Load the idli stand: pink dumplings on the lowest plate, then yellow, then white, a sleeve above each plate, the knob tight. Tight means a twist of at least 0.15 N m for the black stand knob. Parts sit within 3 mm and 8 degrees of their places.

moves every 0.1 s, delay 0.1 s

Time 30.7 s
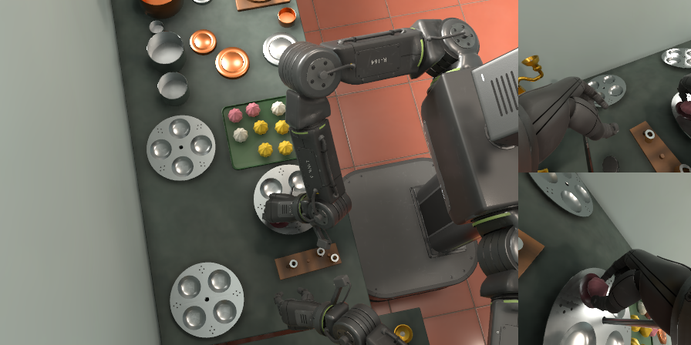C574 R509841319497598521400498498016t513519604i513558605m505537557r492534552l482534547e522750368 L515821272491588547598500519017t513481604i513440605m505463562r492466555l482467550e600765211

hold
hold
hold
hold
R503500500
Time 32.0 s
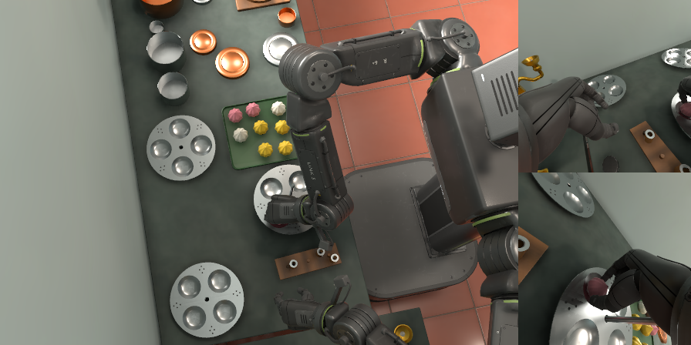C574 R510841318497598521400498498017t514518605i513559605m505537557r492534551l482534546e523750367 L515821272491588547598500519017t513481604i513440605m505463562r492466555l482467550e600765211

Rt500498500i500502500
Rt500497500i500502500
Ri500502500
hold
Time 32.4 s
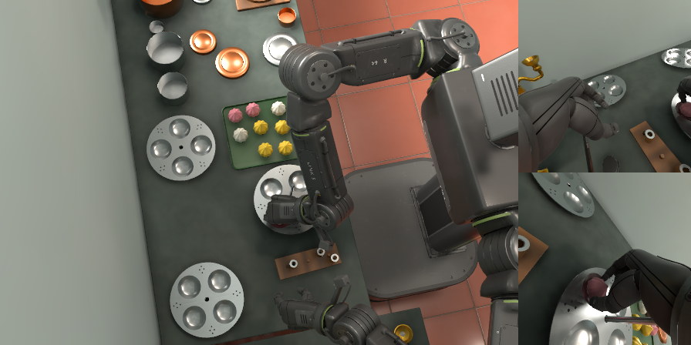C574 R510841318497598521400498498020t513516605i513561606m505537557r492534551l482534546e523750367 L515821272491588547598500519017t513481604i513440605m505463562r492466555l482467550e600765211

hold
hold
R501498501t500498500i500502500m500500501r500500501l500500501
R499489502499499500500t500497500i500504500m500500503r500500502l500499502
R495479504498498499500i500504500m500500504l500499502
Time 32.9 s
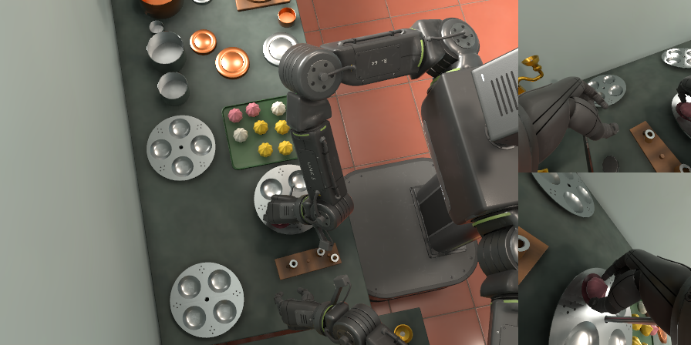C574 R510840318497598520400498498024t513514605i513564606m505537559r492534552l482533547e523750368 L515821272491588547598500519017t513481604i513440605m505463562r492466555l482467550e600765211

R486469511494494497500r500500502l500499502e499477534
R479465520490490495500m500500502r500500502
R476468533486486494500t499499500l500500502
R480476545484484494500r500500502e501494594
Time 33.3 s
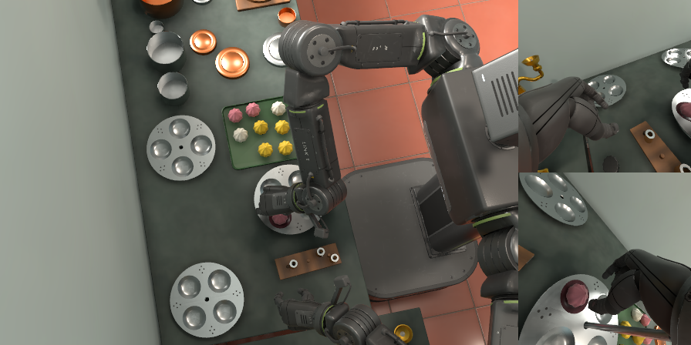C574 R505831323500599512401502489026t513512605i513566606m505536562r492534554l482532549e522742383 L515821272491588547598500519017t513481604i513440605m505463562r492466555l482467550e600765211

R490486553483483493500e506511607
R502493557483483493500e514528612
R513498557483483493500e525539610
R521501557484484494500e538543606
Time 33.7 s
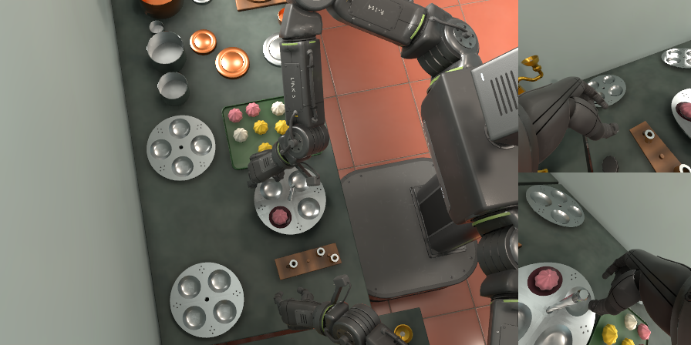C574 R503827337507600496404505472027t512512605i513566606m505536562r492534556l482533550e523745409 L515821272491588547598500519017t513481604i513440605m505463562r492466555l482467550e600765211

R526503555484484493500e550547597
R530505553484484493500e561547587
R533506550483483493500e569544575
R535508548483483493500e573538562
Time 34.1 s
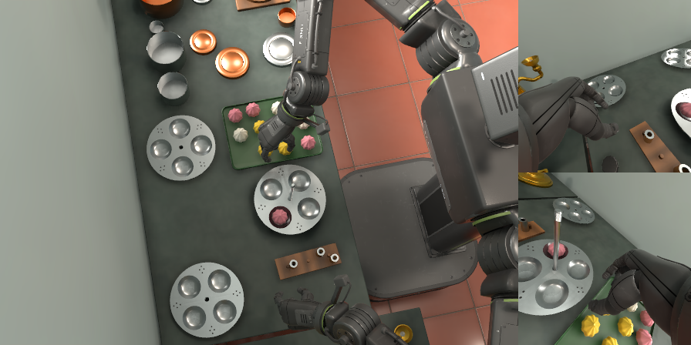C574 R513829356518596479413505451027t512512605i513566606m505536562r492534556l482533550e543763447 L515821273491588547598500519017t513481604i513440605m505463562r492466555l482467550e600765211

R537511547483484493500e575532550
R537514544484485494500e571527538
R531518536488489495500
R524520526
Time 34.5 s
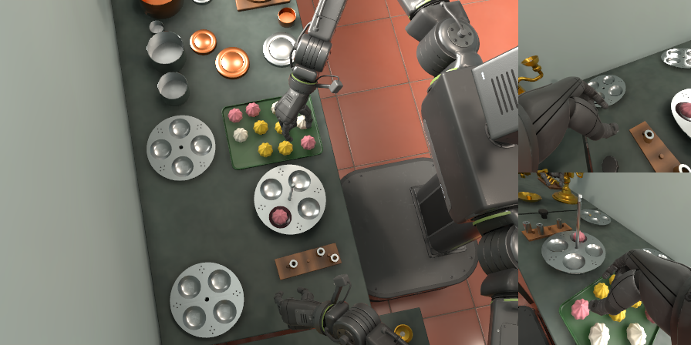C574 R525833370529590466423501437027t512512605i513566606m505536562r492534556l482533550e566773461 L515821273491588547598500519017t513481604i513440605m505463562r492466555l482467550e600765211

R515516515497497498500
R508510508
hold
hold
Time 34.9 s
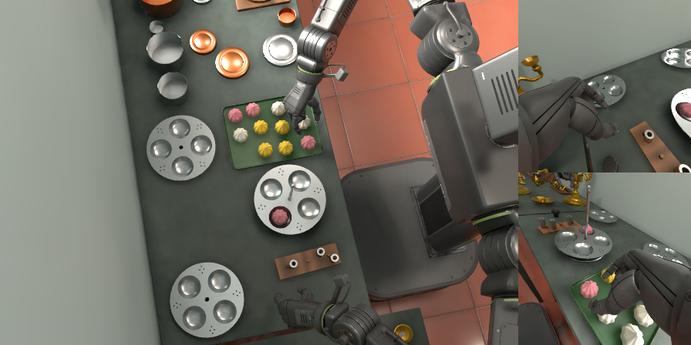C574 R528837374531588465424500435027t512512605i513566606m505536562r492534556l482533550e571774463 L515821273491588546598500519017t513481604i513440605m505463562r492466555l482467550e600765211

hold
hold
R501502491
R502506483
R502514479
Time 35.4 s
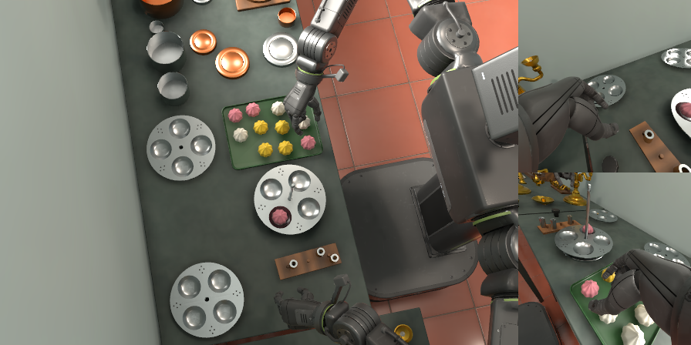C574 R528838372531588465424501435027t512512605i513566606m505536562r492534556l482533550e569774462 L515821273491588546598500519017t513481604i513440605m505463562r492466555l482467550e600765211

R502521481
R502525487
R502525493
R502517498
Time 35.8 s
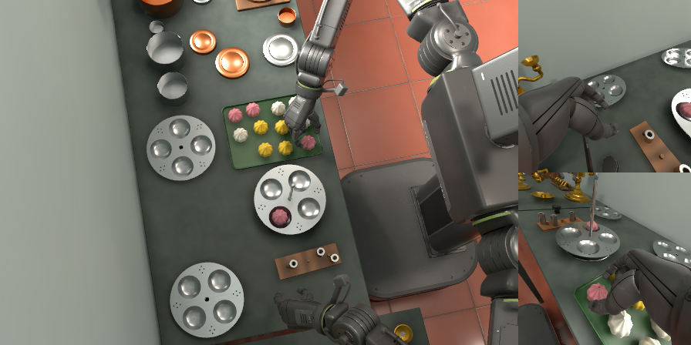C574 R528845367531588465424501434027t512512605i513566606m505536562r492534556l482533550e560774459 L515821273491588546598500519017t513481604i513440605m505463562r492466555l482467550e600765211

hold
R501503500
Rt500503500i500497500
Rt500505500i500495500
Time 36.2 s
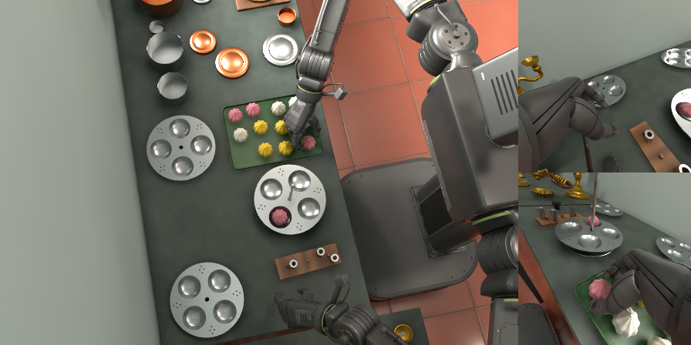C574 R529847367531588465424500434026t512512605i513566606m505536562r492534556l482533550e559775458 L515821273491588546598500519017t513481604i513440605m505463562r492466555l482467550e600765211

Rt500505500i500494500
Rt500505500i500494500
Rt500505500i500494500
Rt500501500i500498500
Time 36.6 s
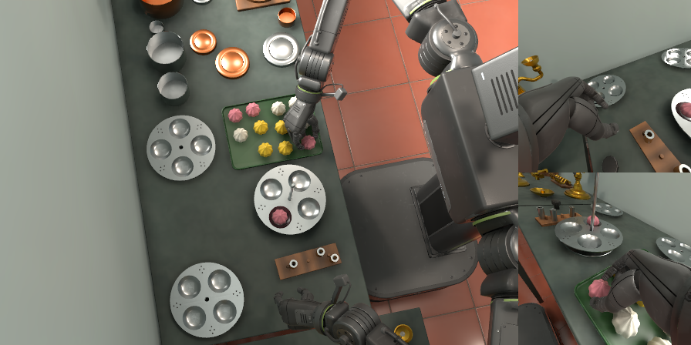C574 R529847366531588465424500434018t512517605i513560606m505536562r492534556l482533550e559775458 L515821273491588546598500519017t513481604i513440605m505463562r492466555l482467550e600765211

Rt501504499i501495499m500500499r500500499l501500499
Rm500500498r500500497l501500498
R501498500t500507499i500493499m500500497
R500489497r500500498l500500498
R499478490499502500500m500500498r500500498
